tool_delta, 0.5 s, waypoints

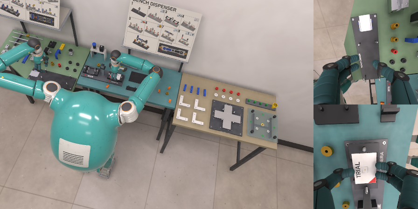R -89 1630 1110, -1 100 -3, -20 -3 -98, 42, tips 0 -32 129, 12 28 131, -12 27 131. L -561 1513 1058, 0 100 1, 39 -1 92, 30, tips 0 24 146, 12 -23 146, -12 -23 146. Base. Camera 2462, 12 87 48, 99 -13 0

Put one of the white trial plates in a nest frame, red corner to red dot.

R499502501500500500485t500504499i500497499m500496499 L500500500500500500499t500500500i500500500m500500500 B500500500
